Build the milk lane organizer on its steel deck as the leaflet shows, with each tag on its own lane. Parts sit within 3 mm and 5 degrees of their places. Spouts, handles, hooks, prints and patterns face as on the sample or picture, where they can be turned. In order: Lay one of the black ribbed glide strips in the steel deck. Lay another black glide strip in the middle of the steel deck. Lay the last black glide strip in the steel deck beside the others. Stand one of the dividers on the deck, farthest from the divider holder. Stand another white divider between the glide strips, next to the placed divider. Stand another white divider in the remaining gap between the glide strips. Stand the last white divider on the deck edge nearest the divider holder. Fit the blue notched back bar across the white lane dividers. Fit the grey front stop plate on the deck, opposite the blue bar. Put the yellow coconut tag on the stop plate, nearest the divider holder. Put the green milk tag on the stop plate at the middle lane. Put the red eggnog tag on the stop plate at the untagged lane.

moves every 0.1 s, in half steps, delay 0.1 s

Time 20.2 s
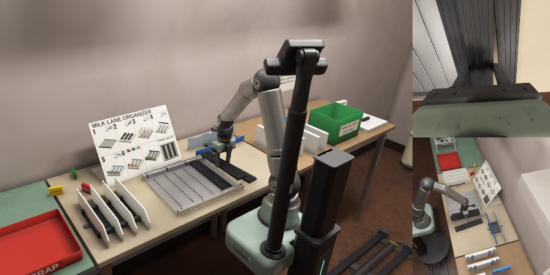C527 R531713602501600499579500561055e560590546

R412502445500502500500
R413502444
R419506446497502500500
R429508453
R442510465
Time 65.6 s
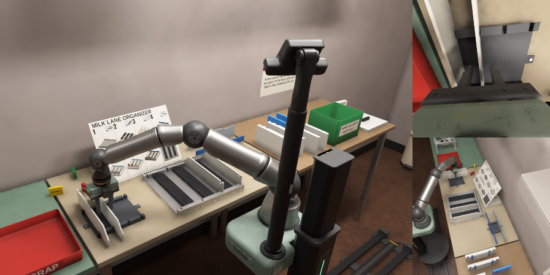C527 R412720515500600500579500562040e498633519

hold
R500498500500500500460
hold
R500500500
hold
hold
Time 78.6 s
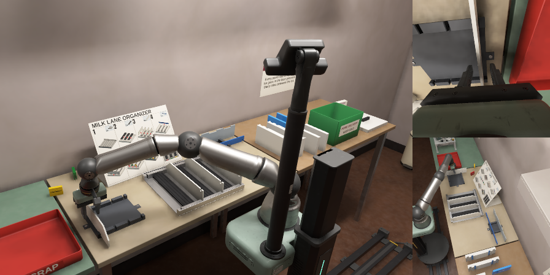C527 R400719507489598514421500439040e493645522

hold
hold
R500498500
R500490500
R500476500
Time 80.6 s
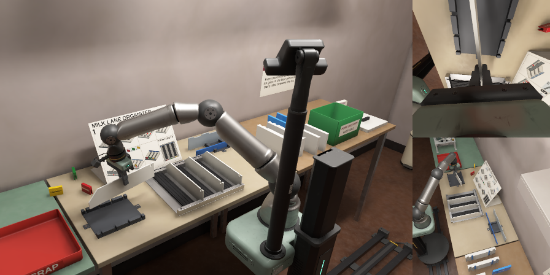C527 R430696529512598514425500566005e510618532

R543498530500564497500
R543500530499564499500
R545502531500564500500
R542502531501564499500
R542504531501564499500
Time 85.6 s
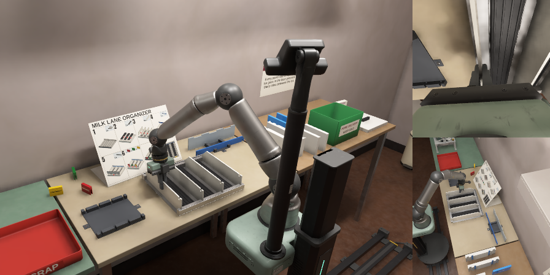C527 R464719555510598486580500560005e527606544

hold
hold
hold
R500498500
R500492500
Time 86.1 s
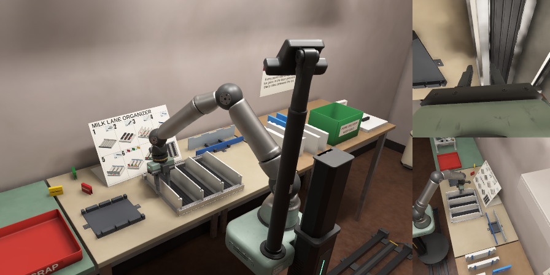C527 R464719555510598486580500560040e527605544

R500480500
R500454500
R503432506500502500500
R514418524501510501500
R527420544503518500500
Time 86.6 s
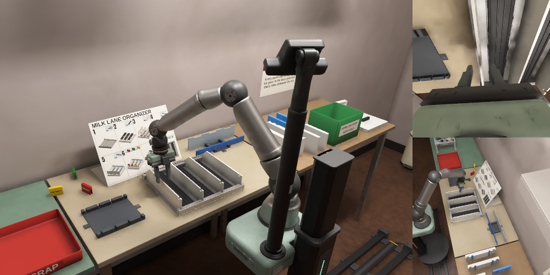C527 R465707556509599486581501558040e531602542

R539438567503524500500
R545464583501528501500
R551484592501532501500
R553494593504534501500
R554500594504536501500
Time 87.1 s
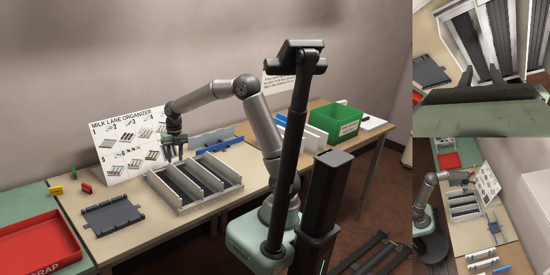C527 R477695577505599486594501535040e542596543

R556500596504538501500
R554500594506540500500
R553502593504540498500
R553502596504540498500
R554500597506542500500
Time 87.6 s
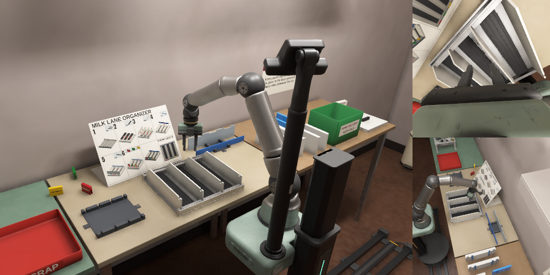C527 R490695600500599489600500502040e547596549

R554500594506542500500
R554502594506540500500
R554500594504540498500
R556498596506540497500
R554500594506538497500
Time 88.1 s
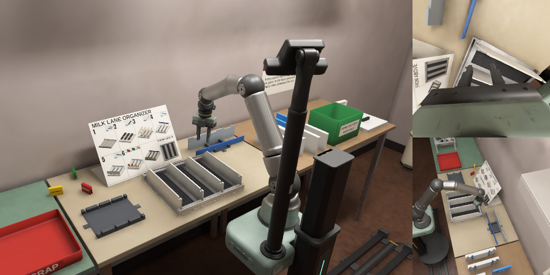C527 R507695629498600494592500460040e549600559

R554502594504538498500
R556502596504536498500
R556502596504532498500
R554502592503530497500
R550506585503526497500
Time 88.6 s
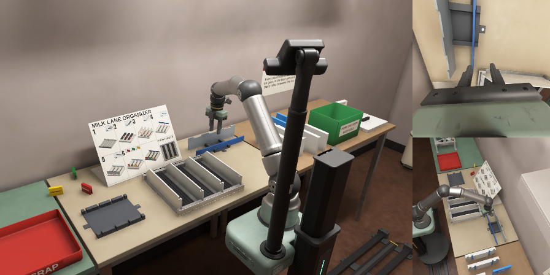C527 R523695656498600498573500431040e550610572

R542512572503520497500
R533514555501514499500
R520514535503508500500
R512514517503504500500
R503508506
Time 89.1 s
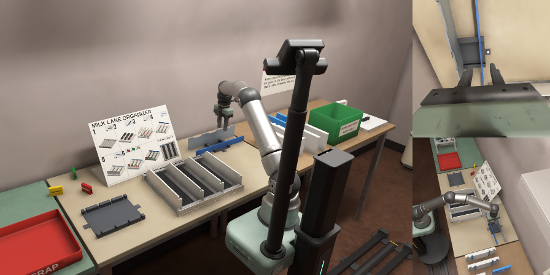C527 R532698671500600500562500421040e552622584

R500504503500500500500
hold
hold
R499510499
R499524499
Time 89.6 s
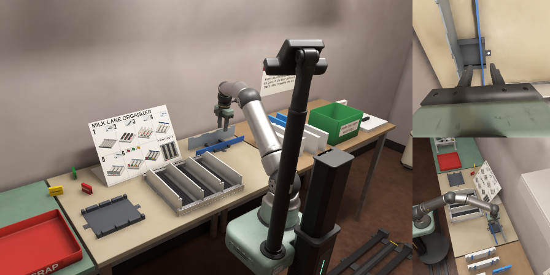C527 R532699671500600500562500421040e552623585

R499548499
R500566500
R500576500
R500574500
R500562500
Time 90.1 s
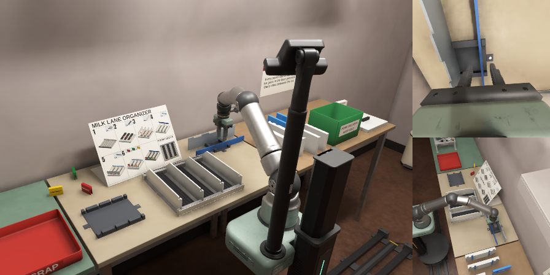C527 R532715671500600500562500421040e550627587

R500546500
R500530500
R500518500
R500508500
hold
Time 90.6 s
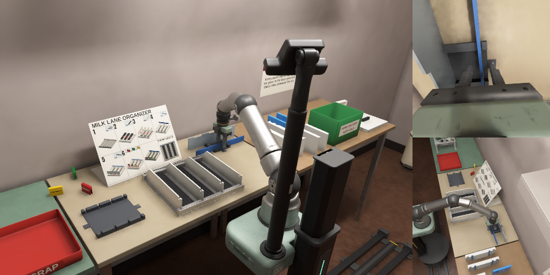C527 R532725671500600500562500421040e549631589

hold
R500500500500500500460
hold
hold
hold
R500498500
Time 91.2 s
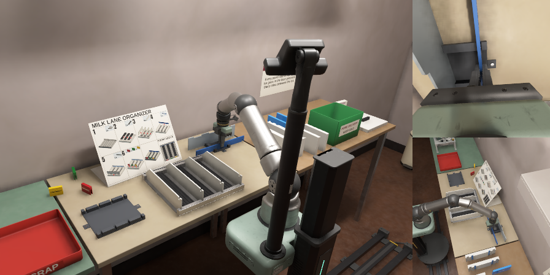C527 R532725671500600500562500421005e549631589

R500490500
R500476500
R500454497
R498436487
R496432461
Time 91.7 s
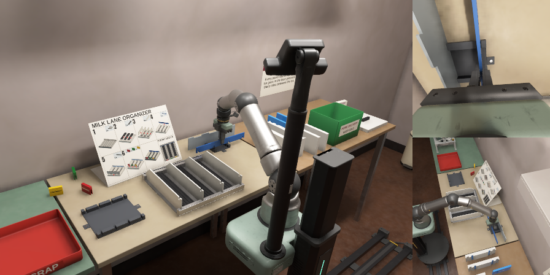C527 R532720671500600500562500421005e550629588

R492436432
R489448413
R487464403
R488476399499502499500
R488482396
